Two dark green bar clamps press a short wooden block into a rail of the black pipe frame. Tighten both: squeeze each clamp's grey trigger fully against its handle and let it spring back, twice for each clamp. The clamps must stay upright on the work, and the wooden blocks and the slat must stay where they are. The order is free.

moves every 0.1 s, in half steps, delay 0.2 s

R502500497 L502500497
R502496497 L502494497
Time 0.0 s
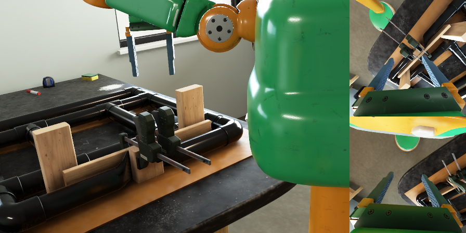C519 R568542427500600500402500518080e619490429 L488543460500600501401500517080e475490410

R502482497e497484501 L502482497e500482500
R501466498e499466502 L502464497e500464500
R501452498e498452499 L502452497e501452503
R502444497e498450499 L502444497e503450502
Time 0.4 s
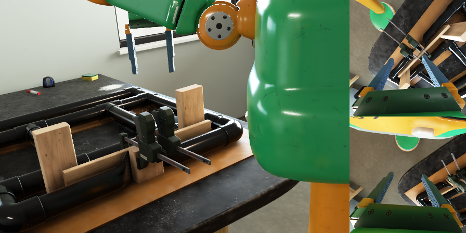C519 R568539427500600500402500518080e618488429 L488540460500600500401500517080e475488410

R502448497e498454499 L502448497e503452502
R502456497e498458499 L501454498e502458501
R503462499e499462502 L501460498e499462502
R503462499e499460502 L501460498e499460502
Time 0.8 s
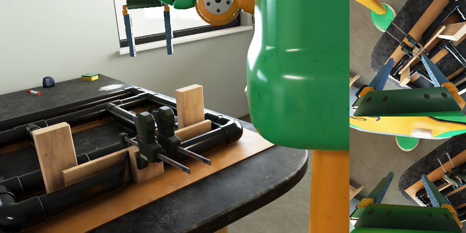C519 R568528427500600500402500518080e618478429 L488529459500600500401500517080e475478410

R502466497e499462502 L502466497e497462501
R502480497e499472502 L502480497e497474501
hold
hold
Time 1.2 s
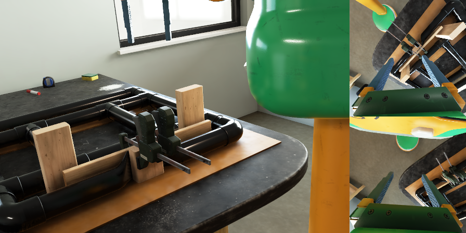C519 R568521427500600500402500518080e618470429 L488522460500600500401500517080e475470410

hold
hold
hold
L500498496500496500500
L492500498502484497500
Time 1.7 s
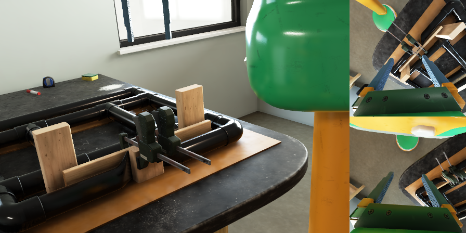C519 R568521427500600500402500518080e619468429 L488522460500600500401500517080e475469410

L476506502503464490500
L457514503504440486500
L442526501499416481500e484536484
L437540498493398475500e485546486
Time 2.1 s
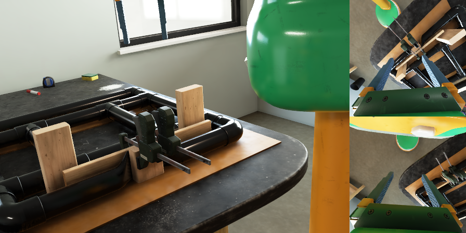C519 R568521427500600500402500518080e619468429 L484522460505600502400505499080e474471410

L440558493487388471500e486560496
L450578490479382469500e488568505
L468592488467382469500
L490596490458388473500e506570534
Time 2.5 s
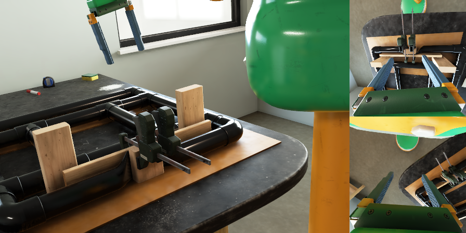C519 R568521427500600500402500518080e619468429 L472532460523597506430520432080e470481408

L507594492450398478500e516562544
L520582498448410486500e523548555
L524562502449422496500e527532557
L523542504454436503500
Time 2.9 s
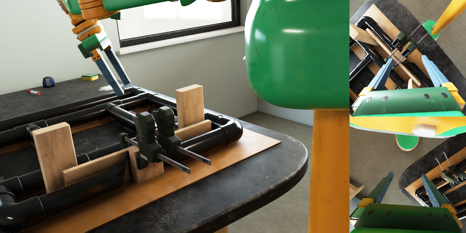C519 R568521427500600500402500518080e619468429 L470554459541591499509494401080e473497416

L519526504462448506500
L514516504472460509500
L508508502482474508500
L504502500490486506500
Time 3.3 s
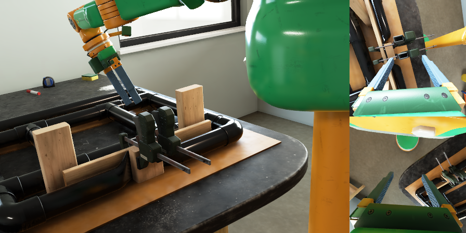C519 R568521427500600500402500518080e619468429 L474561461541590489547468418080e479501426

hold
hold
L503498495
hold
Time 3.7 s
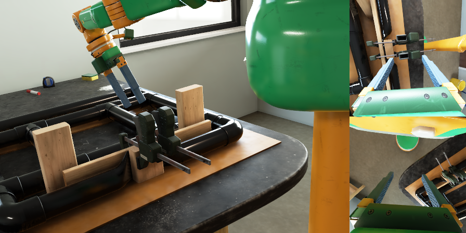C519 R568521427500600500402500518080e619468429 L474562462540591487553465422080e481501428

L505498496503508499500
L506496494512534500500
L507494495519560499500
L507494495523576497500
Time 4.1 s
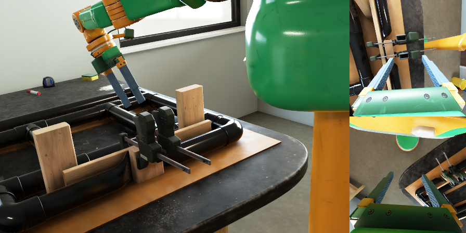C519 R568521427500600500402500518080e619468429 L474561462540591486549466419080e481501428

L507492495524586495500
L507494495525594493500
L507494495524598491500
L507496495520604489500
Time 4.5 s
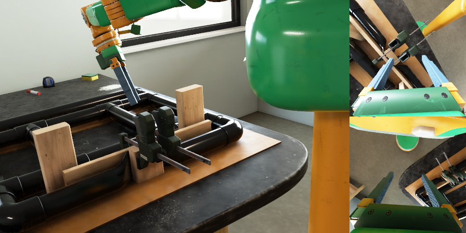C519 R568521427500600500402500518080e619468429 L475560462532593481495481402080e480500428

L507496495520608486500
L507498495518610485500
L507500495515610483500
L507502495511610481500
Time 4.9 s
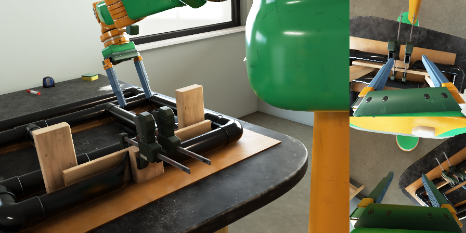C519 R568521427500600500402500518080e619468429 L476560462523594474428499431080e481500429

L507502495510608478500
L507504495509604477500
L506506497504600477500
L506506497501594478500
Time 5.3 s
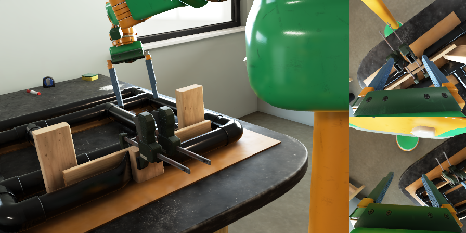C519 R568521427500600500402500518080e619468429 L477560461513594468401515503080e483501431

L506506497499588478500
L505506496498580480500e514496513
L505504496498566483500
L503500495499536490500
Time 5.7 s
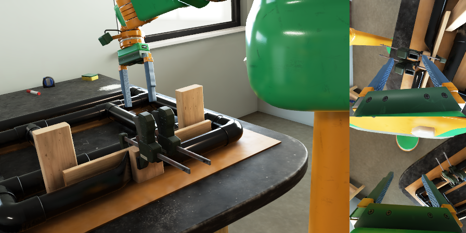C519 R568521427500600500402500518080e619468429 L478562462504592462428529563080e486502434

L502500497500512496500
hold
hold
L502524489500502500500
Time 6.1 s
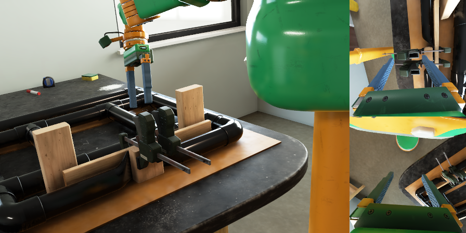C519 R568521427500600500402500518080e619468429 L478562462501592460447534577080e487501435

L501548482
L505544475501502498500
L511526474
L510520478
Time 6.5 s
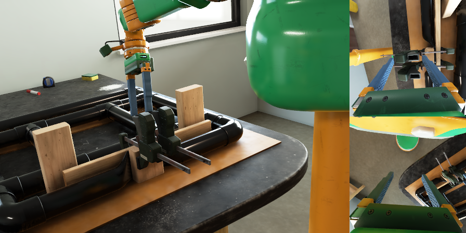C519 R568521427500600500402500518080e619468429 L478569460501592460448535578080e487504435

L506522485503500502500
L503526490511500509500
L501524494521498515500
L502520497528496516500
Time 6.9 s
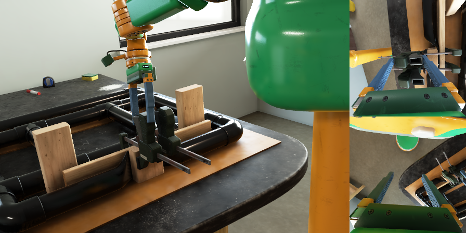C519 R568521427500600500402500518080e619468429 L478574457500593462448532579080e484506430

L504516498529492514500
L505514499530490513500
L507514500530490513500
L505516499531492511500
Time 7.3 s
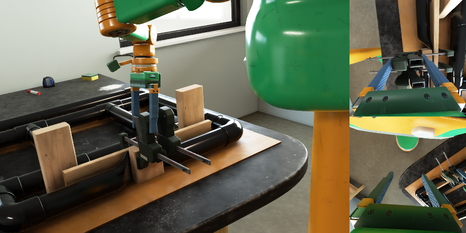C519 R568521427500600500402500518080e619468429 L478578458488598484441506581080e475503419

L504518500531494511500
L503518499532496512500
L500518500532498512500
L500516500532500512500
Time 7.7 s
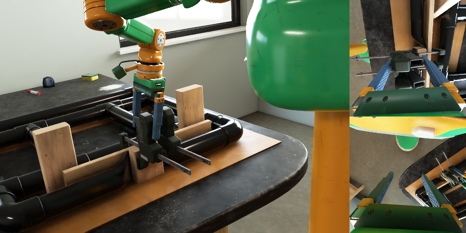C519 R568521427500600500402500518080e619468429 L478580459481598503439486578080e473500415

L501512498531500511500
L503510495519500507500
R504498493
hold
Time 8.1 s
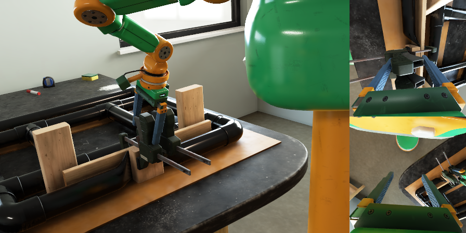C519 R568521427500600499402500518080e619468429 L478581461474593525442465574080e471496410

hold
L502502489515488506500
L498498487528482512500
L496494484535480516500
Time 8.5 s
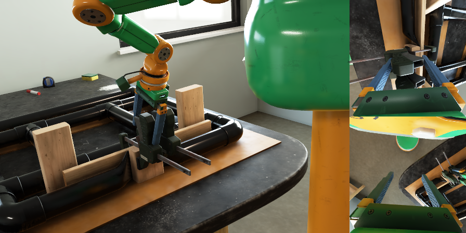C519 R568521427500600500402500518080e619468429 L478581461474593526442464573080e470496410

L496492484539480516500
L497492485541482517500
L499492486538484518500
L499496490530486513500
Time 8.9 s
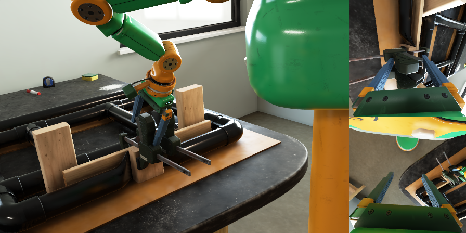C519 R568521427500600500402500518080e619468429 L478579459465584541440446559080e470495409

L500500493
hold
hold
hold
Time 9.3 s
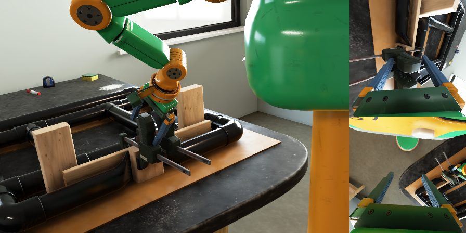C519 R568521427500600500402500518080e619468429 L478578459460577550441437550080e470497408

L500502493513492510500
L500502493516492512500
L501502494
L501504494509494508500
L500506496498498503500
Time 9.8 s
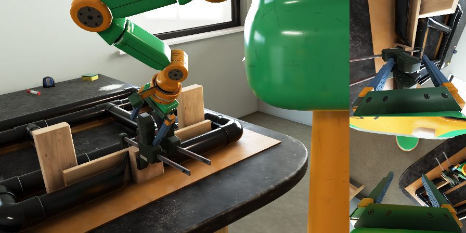C519 R568521427500600500402500518080e619468429 L478578458459576551441435548080e470498408

L499510497486500496500
L499512497476504493500
L501516498471506490500
L503518502469508489500
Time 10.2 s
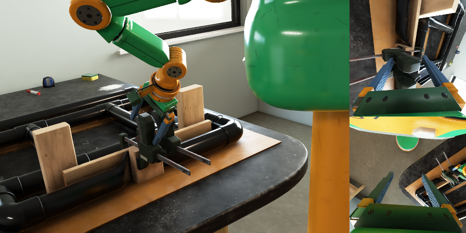C519 R568521427500600500402500518080e619468429 L478577459461579547440439552080e470496408

L504518505470512487500
L507514504469514486500
L508508502469512486500
L509500496469506486500
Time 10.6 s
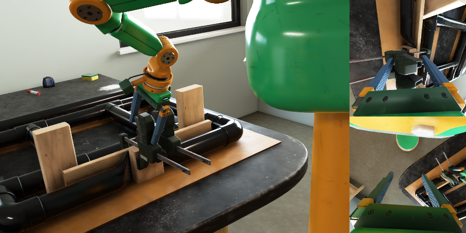C519 R568521427500600500402500518080e619468429 L477579459469590531440456567080e470495409

L509496492468502488500
L508492491468502488500
L505492491468502488500
L501490491467504490500
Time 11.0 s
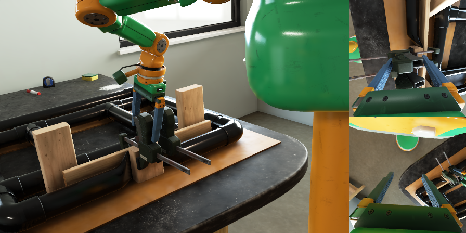C519 R568521427500600500402500518080e619468429 L478580459479597510440479577080e471497412

L502488489467508490500
L502488489468510488500
L501488491470508487500
L502492492481506493500
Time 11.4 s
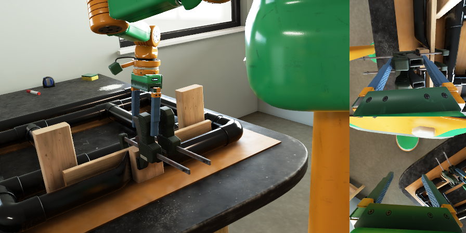C519 R568521427500600500402500518080e619468429 L478578458488598487441503581080e475502418

L505496496494502499500
L505504499510496506500
L506512501525490512500
L506516501531490514500
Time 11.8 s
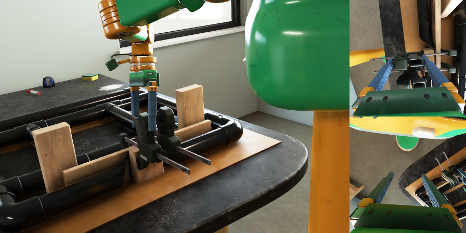C519 R568521427500600500402500518080e619468429 L478577457493596473445518581080e478505423

L504516500534492513500
L504516500535494511500
L502516501535496511500
L499516502534498513500
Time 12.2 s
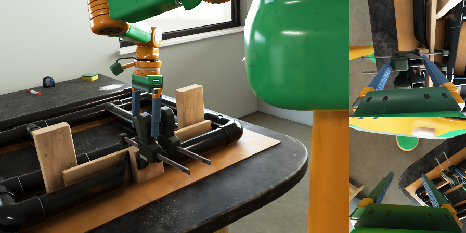C519 R568521427500600500402500518080e619468429 L478579458484599493440496580080e474502416

L499514502535498516500
L498510499535496516500
L499504495536490514500
L498498487536482514500
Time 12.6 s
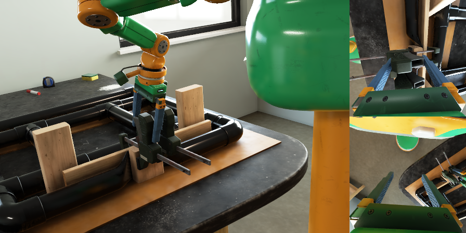C519 R568521427500600500402500518080e619468429 L478581460477596517441472576080e471497411

L493494484536478514500
L494492483540478519500
L494490483545480522500
L494490483549480524500
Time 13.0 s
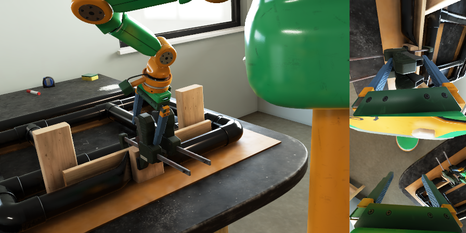C519 R568521428500600499402500518080e619468429 L478580461471590533439456566080e470495409

L496490484546480524500
L496492486536482518500
hold
hold
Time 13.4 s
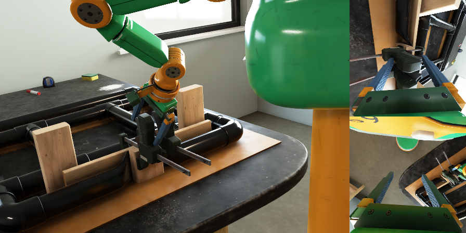C519 R568521427500600500402500518080e619468429 L478578459461577550441437551080e470497408

L495502493
L495504493513488510500
L494506494501492505500
L496510495487496499500
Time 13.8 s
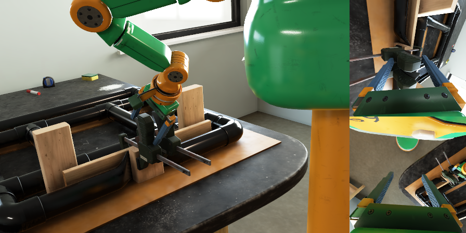C519 R568521427500600500402500518080e619468429 L478578459459575553441434547080e470498408

L496512495479500497500
L498516496474504494500
L501518498471506490500
L503522502469510486500
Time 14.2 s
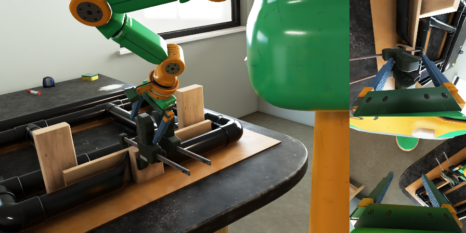C519 R569521427500600500402500518080e619468429 L478577459462581545440442555080e470495408

L507518504469512486500
L508510502468512488500
L511502497468508488500
L509496492467502485500
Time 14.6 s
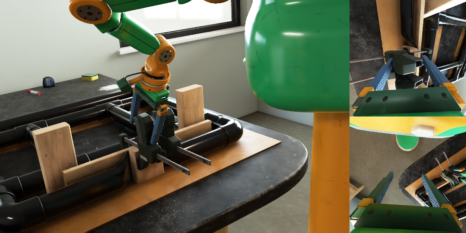C519 R568521427500600500402500518080e619468429 L477580460471592528440460570080e470495409

L508494491466500487500
L506492490465502489500
L503490490465506489500e518520536
L502488489468506488500e521518540
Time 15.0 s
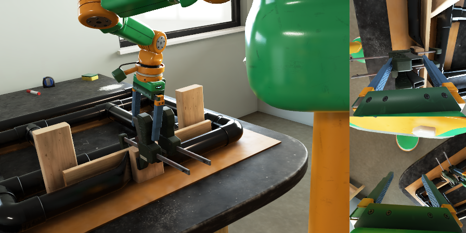C519 R568521427500600500402500518080e619468429 L478580459481598505440484578080e472499413

L501488491468508488500
L501486491468510488500
L501482494473506487500
L503478499479502488500
